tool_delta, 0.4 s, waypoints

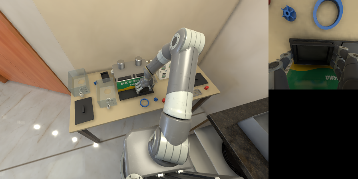R 99 865 608, -5 99 12, -96 -2 -26, 124, tips 0 -77 176, 30 71 178, 0 71 178, -30 71 178. Base. Camera 920, 0 82 57, 100 0 0

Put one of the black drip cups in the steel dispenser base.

R499501503502502500485t500528502i500485501m500484501r500486501
